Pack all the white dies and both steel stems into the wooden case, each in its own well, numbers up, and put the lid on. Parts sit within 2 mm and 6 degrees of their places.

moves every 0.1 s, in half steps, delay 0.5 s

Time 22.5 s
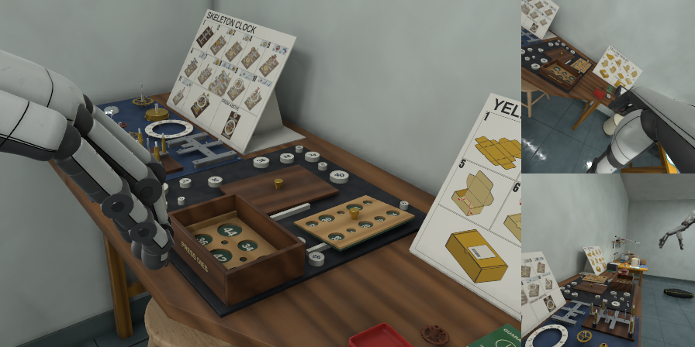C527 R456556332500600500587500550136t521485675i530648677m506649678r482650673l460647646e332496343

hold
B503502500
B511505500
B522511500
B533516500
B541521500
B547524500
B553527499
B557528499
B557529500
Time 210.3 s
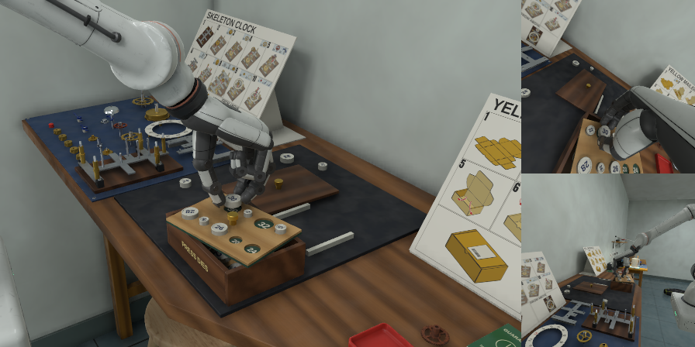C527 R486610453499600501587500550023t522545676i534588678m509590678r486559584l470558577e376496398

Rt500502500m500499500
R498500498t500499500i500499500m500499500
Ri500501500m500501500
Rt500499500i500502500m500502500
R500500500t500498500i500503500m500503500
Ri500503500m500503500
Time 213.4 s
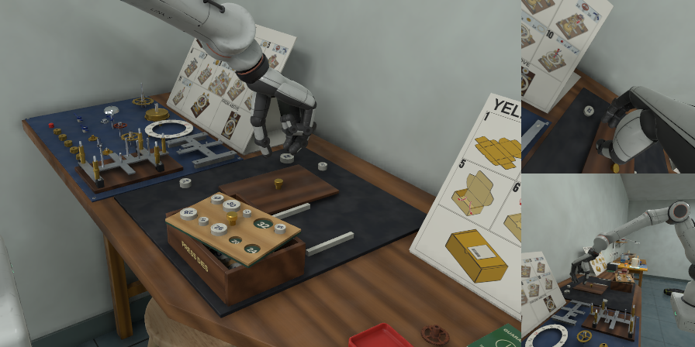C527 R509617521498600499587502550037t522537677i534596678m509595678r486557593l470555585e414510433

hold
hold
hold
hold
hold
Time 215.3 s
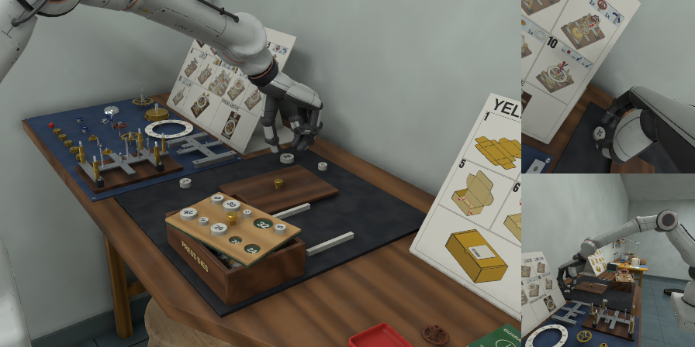C527 R513625537499600500587501550037t522537677i534596678m509595678r486557593l470555585e422522445

hold
hold
R500498498i500499500
R500496498t500504499i500497499m500498499r500501499l501500499
Rt500505499i500496499r500500496l501500496
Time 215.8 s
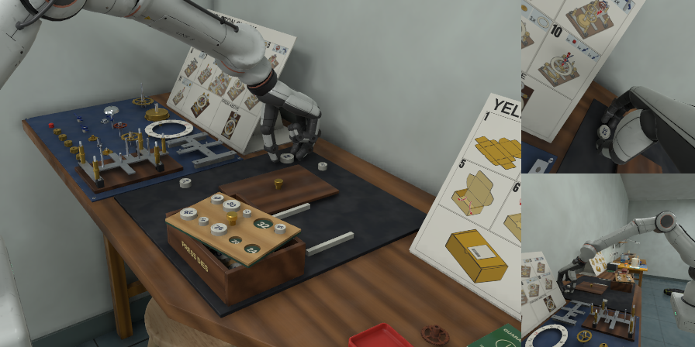C527 R513629537499600500587501550037t522537677i534596678m509595678r486557593l470555585e423523446

Rr500500496
Ri500499500r500500496l501500496
Rt499501501i500497501m500497501r500500504l500500503
hold
Rt500502501i500496500m500496501
Rt500504500i500494500m500495500
Rt500501500i500499500m500495500
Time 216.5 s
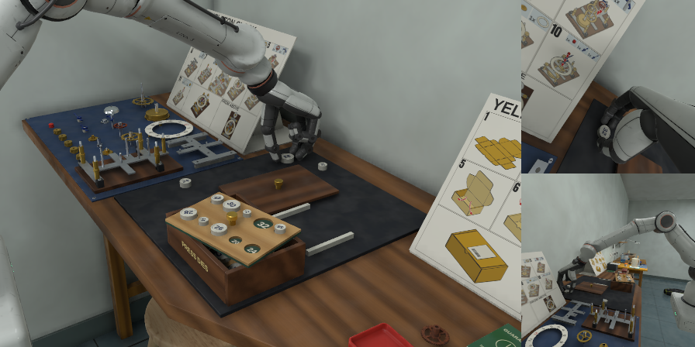C527 R513629537499600501587501550030t522541676i534592677m509594677r486557590l470555582e423523446

Rt500503499i500498499m500499499
Rt501507498i499497498m500498498r500501497l500501498
Rt501507498i499498499m500499499r500500496l501500496
Rt500505499r500500496l501500496
Rr500500496l500501496
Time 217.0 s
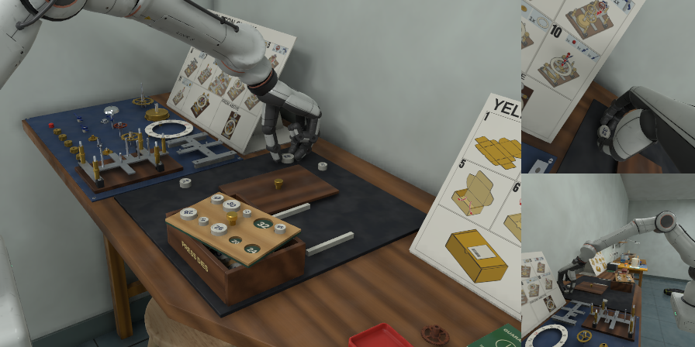C527 R513629537499600501587500550026t521542677i534590678m509590678r486557594l470555584e423523446

hold
Rr499501498
R499494496
R498480491r499501498l501500499
R498462483i500497499
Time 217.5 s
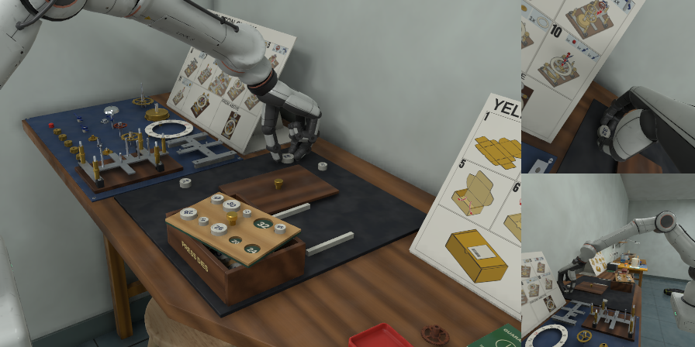C527 R513629537499600500587501550025t521543677i534589678m509589678r486557591l470556582e423523446

R493452456
R490454426r500501499
R486460405500500500500t501505499l500500499
R486470398t501506499r500501499
R485478394r500501499
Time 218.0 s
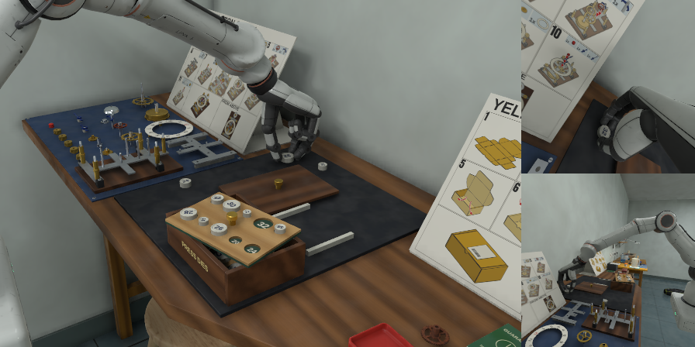C527 R513627537499600501587500550025t521543677i533589678m509589678r486558587l469557578e423522446

R484480398m499498499r500501499l501500499
R484482396
R485482394
R485482394
R484480396
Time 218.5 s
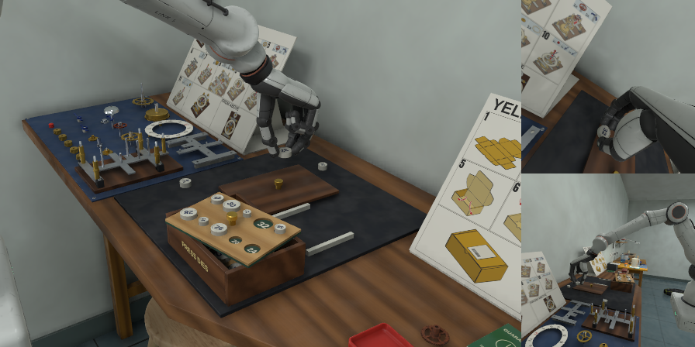C527 R510617517500600501587499550025t521543677i534589678m509589678r486559585l469557577e415510432

R485482394
R485482394
R486482397
R486482397
R485486394
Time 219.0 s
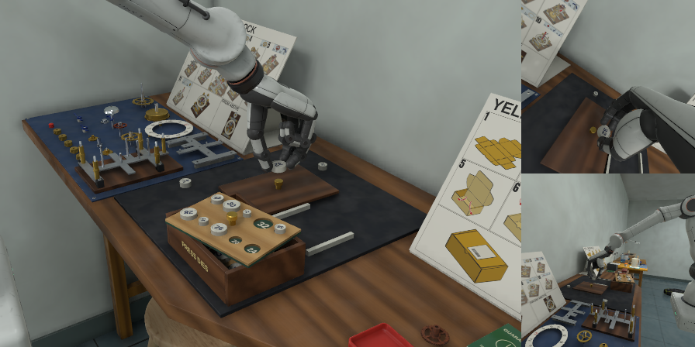C527 R506612490500600502587499550025t521543677i534589678m508589678r486559584l470557576e404501416

R486488398
R488496413
R492502435
R493512457
R498512479
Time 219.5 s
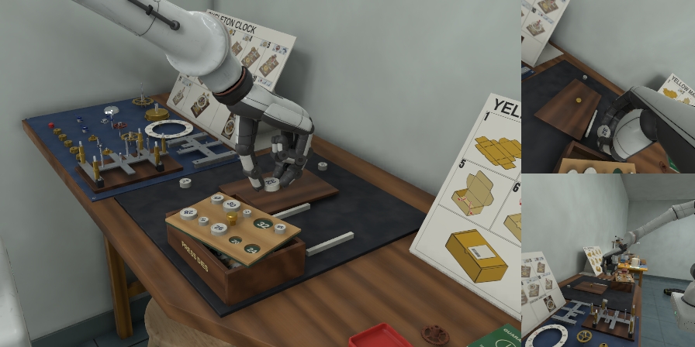C527 R502607462500600502587499550025t521543677i534589678m508589678r486559584l470557576e391497404

R500510492
hold
hold
hold
hold
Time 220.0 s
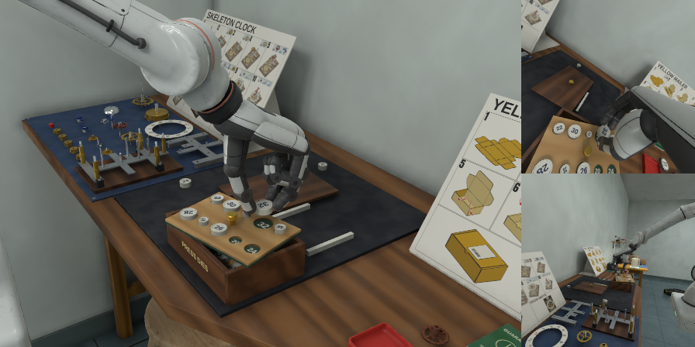C527 R499607442500600502587499550025t521543677i534589678m508589678r486559584l470557576e383496400

hold
hold
R498500500
R498500502
hold
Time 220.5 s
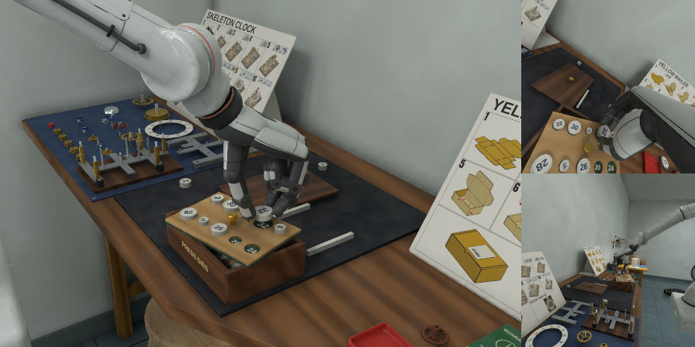C527 R499608441500600501587500550025t521543677i534589678m508589678r486559584l470557576e384496400

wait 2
R500506498
R500512498
R500514498
R500510500
R500506500
hold
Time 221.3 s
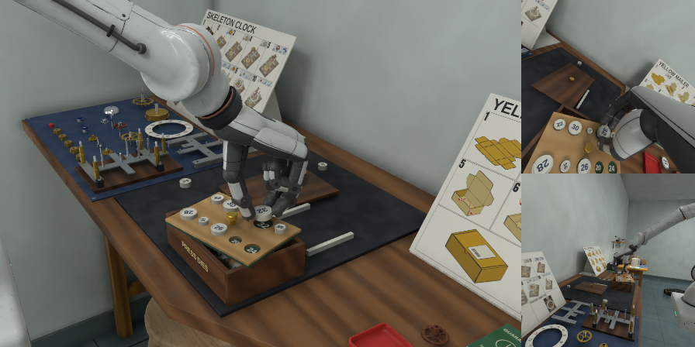C527 R499608441500600501587500550025t521543677i534589678m508589678r486559584l470557576e384496400

Rt499506499m501498500r500500499
hold
hold
hold
Rt501504499m500498499
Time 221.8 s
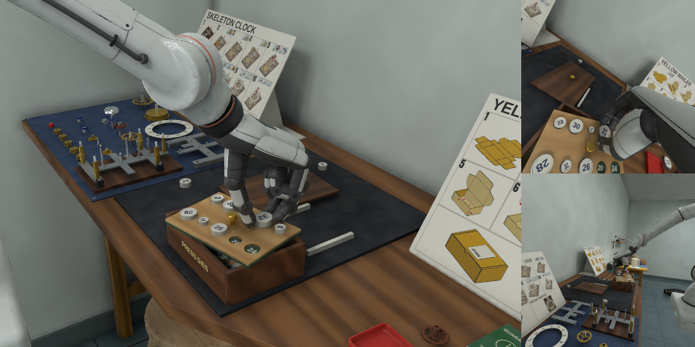C527 R499611441500600501587500550025t521543677i534589678m508589678r486559584l470557576e386496401

Rt500501500i500499500m500499500
R498500500t500499500i500501500m500501500
Rt500499500i500502500m500502500
Rt500498500i500502500m500502500
Rt500497500i500503500m500503500
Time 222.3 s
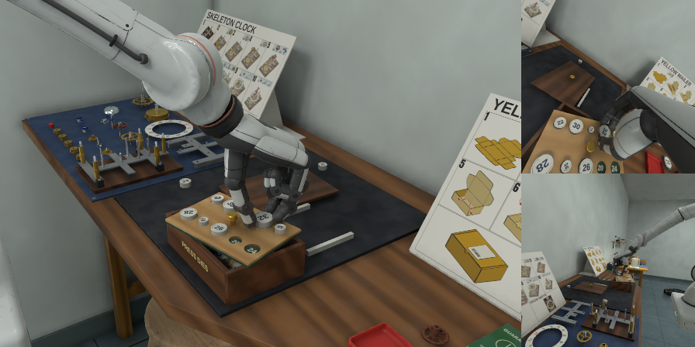C527 R499611441500600501587500550025t520543677i534589678m510590678r486559584l470557576e386496401

Rt500495500i500504500m500504500
Rt500495500i500502500
Rt500496500
Rt500497500
hold
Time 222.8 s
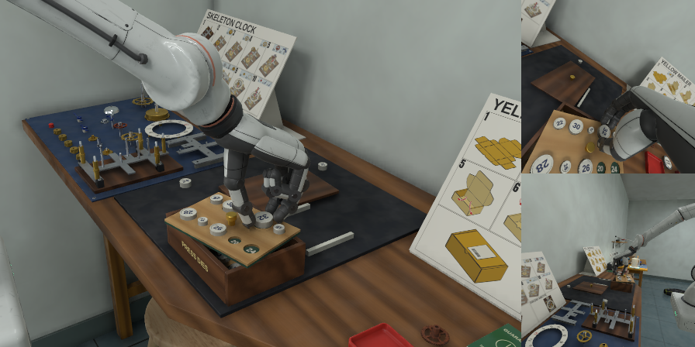C527 R499611441500600501587500550028t520542677i534591678m510592679r486559584l470557576e386496401

hold
R500496500t502504500i500497500m499496500r500498510l500498509
R503480505t501506500i500495500m499494500
R507466516t501506500
R518470547t500503499i499499500m500498499l501500501
R530486578t501506499i499497500m500497499r500501497l501501497
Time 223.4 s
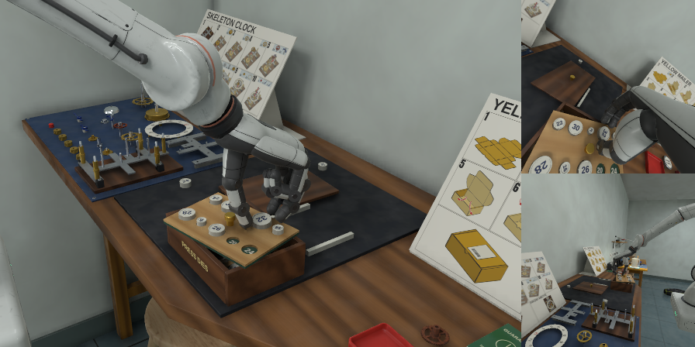C527 R499611441500600501587500550037t520537677i534594678m510595678r486559584l470557576e386496401

R537500594t500501500i499500500m501500500r500500501l501500500
R538510597i501500500r500500501l500500501
R540516599i500501500m500501500
R540518599
R540520599
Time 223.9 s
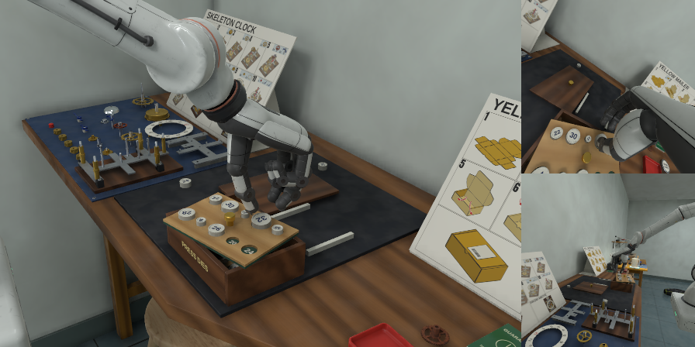C527 R501606446500600501587500550025t521542677i534589678m509589678r486557593l469555585e386496401

R538520597
R536518596
R536518596
R538520597
R538520597
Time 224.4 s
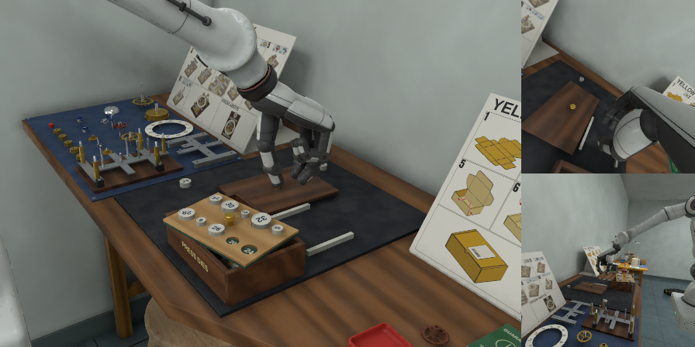C527 R512609472499600500587501550024t521544677i533589678m509589678r486557594l470555585e403500411

R537518594
R537518594
R532518579
R525514563
R518510541
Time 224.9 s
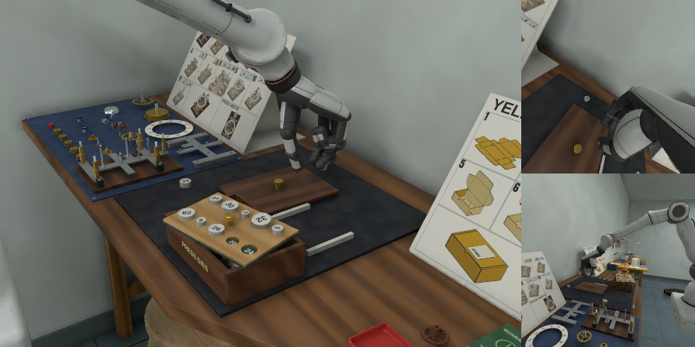C527 R523615499498600500587502550024t521544677i533589678m509589678r486557594l470555585e419510426

R509508523
hold
hold
hold
R500498498
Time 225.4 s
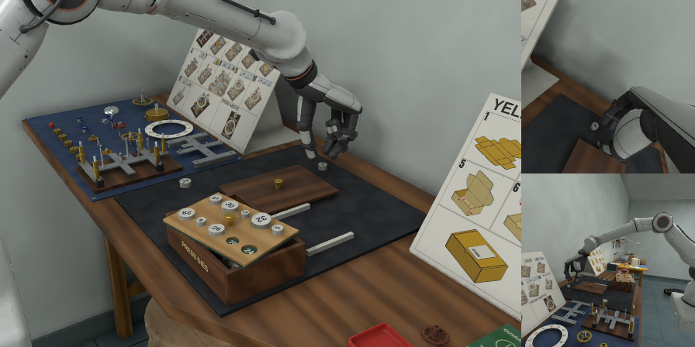C527 R531620521498600499587502550024t521544677i533589678m509589678r486557594l470555585e430524440

hold
hold
hold
hold
hold
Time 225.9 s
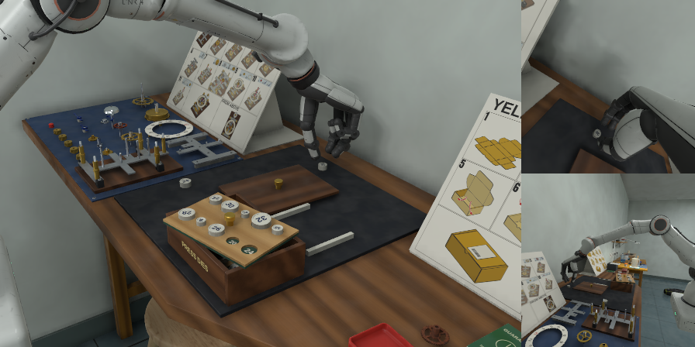C527 R533621526499600500587500550024t521544677i533589678m509589678r486557594l470555585e431526442

hold
R499496496
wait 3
R495516503
R492532508
R492534507
R498520502
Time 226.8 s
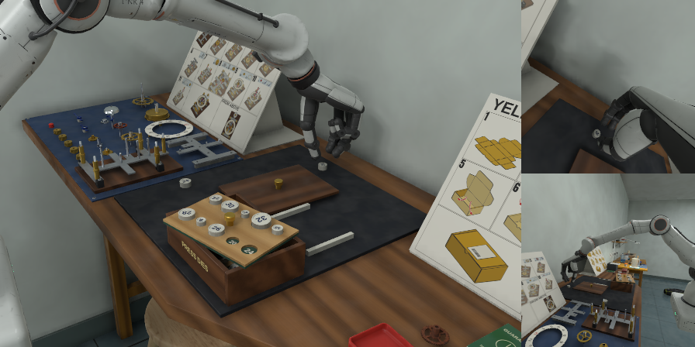C527 R534621525499600501587500550024t521544677i533589678m509589678r486557594l470555585e431526441

R498510498
R500508498
R500504498
R498502498
R498502498t500501500
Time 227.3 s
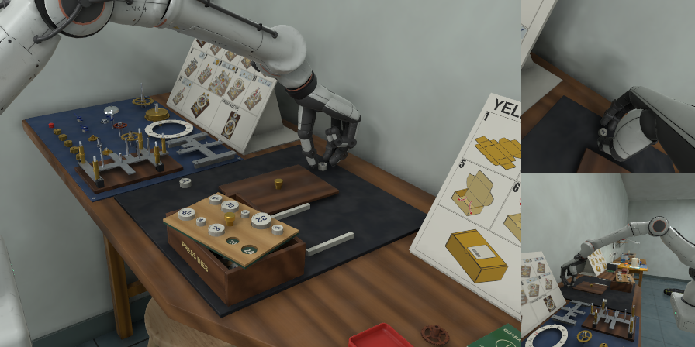C527 R533627527499600500587500550024t521544677i533589678m509589678r486557594l470555585e432528443

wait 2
R498500498t500501500i500499500
R498498498t500505499i500498500m500498500r500500499l501500499
R500496498i500498499m500498499r500500496l501500496
hold
Rt500503499i500499499m500499499r500500496l501500496
Ri500499500m500499500r500500496l501501496
Rt500501501i501498501m500497501r499500504l500500504
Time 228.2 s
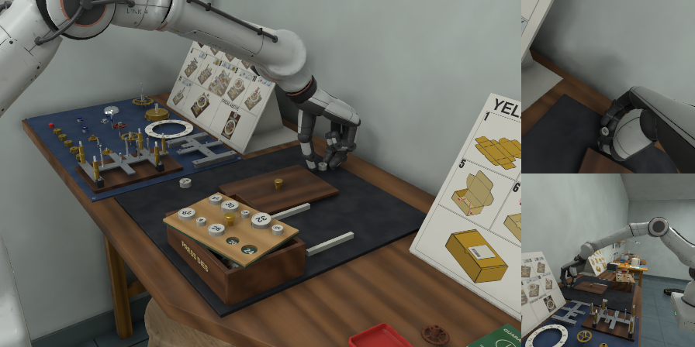C527 R533629527499600501587500550024t521544677i533589678m509589678r486557594l470555585e432529443

R498498498
Rt500501501i500497501m500497501
Rt500504500i500495500m500495500
Rt500500499i500494500m500495500
Rt500503499i499498499m500499499l500500499
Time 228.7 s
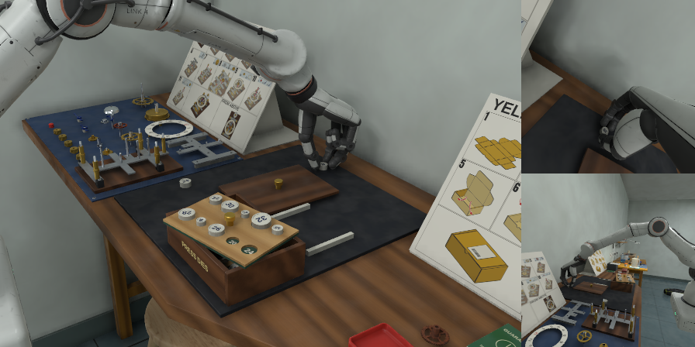C527 R533629527499600501587500550016t521550675i533586677m509587677r486557588l470556579e432529443

Rt501506498r500501496l501501497
Rr500500496l501501496
Rr500500496l501501496
Rt500504499i500497499m500498499r500500496l500501497
Rr500501496l500501497
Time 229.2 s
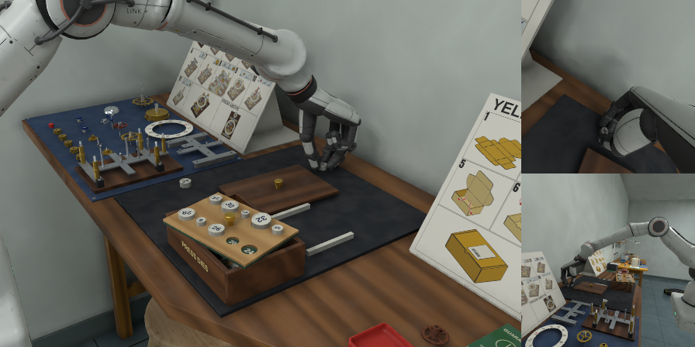C527 R533629527499600501587500550012t521549677i534582679m509582678r486557593l470555585e432528443

Rr500501496l500501497
R498494498
R495480493
R491462484
R483452457r500501499l501500499
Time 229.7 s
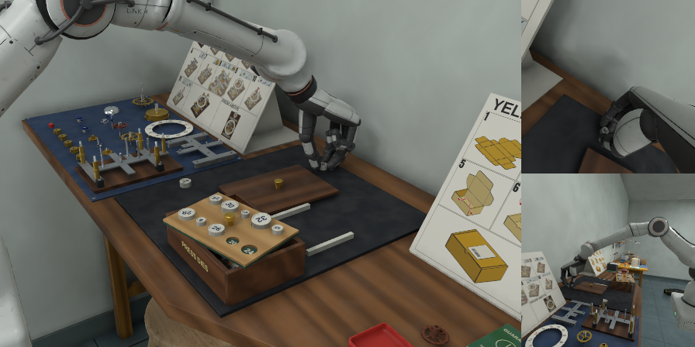C527 R533629527499600501587500550012t522551676i534584678m509583678r486557588l470557580e432529443

R470452430
R462458412
R459468409
R458476405
R456478404
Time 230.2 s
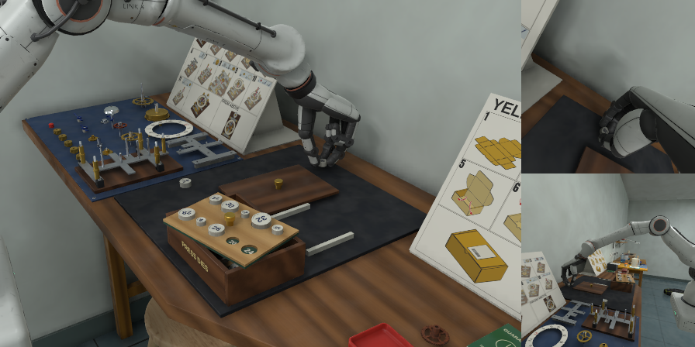C527 R532625526500600501587500550012t521550676i534583678m509583678r486558585l469558577e431526442

R456478402
R456480404
R456480402
R458480405
R456480404
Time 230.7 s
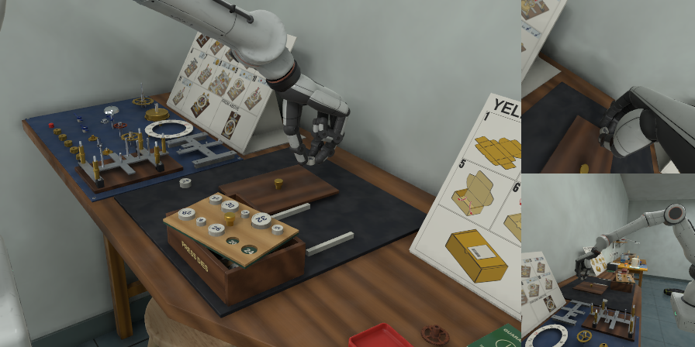C527 R522615504501600501587499550012t521550676i534583678m509583678r486559584l470558576e418510427

R454480402
R456478402
R458480403
R458480403
R456482402
